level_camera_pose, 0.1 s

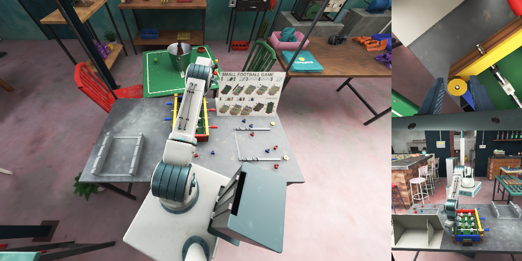R 64 714 798, -1 100 0, -51 0 -86, 37. Base. Head -67 56. Camera 812, 0 83 56, 100 0 0
R516679450499600500449500414037 B500500500 E500500

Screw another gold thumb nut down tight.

R516679450499600500500500400037
